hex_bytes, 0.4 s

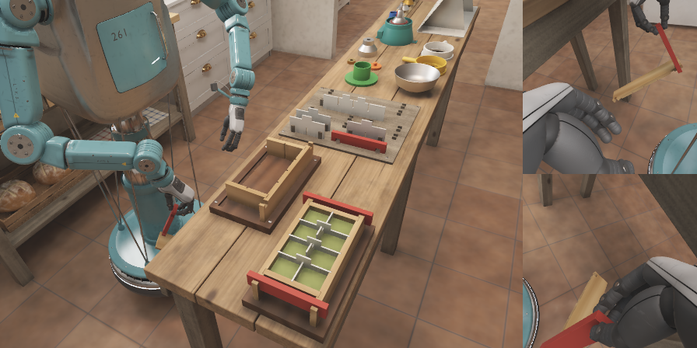R -299 808 845, -39 91 16, 91 41 -8, 7, tips 16 35 125, 25 56 126, 6 57 125. L -175 788 1140, -50 87 3, -33 -21 92, 32, tips 15 -23 125, 24 -71 126, 7 -71 125. Base. Camera 1479, -4 63 77, 100 6 0

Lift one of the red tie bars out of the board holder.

99881869980F7C5787FFF80080080080080080080080080088E8598B3792A7254FA9E800800800800800800800800800800800800
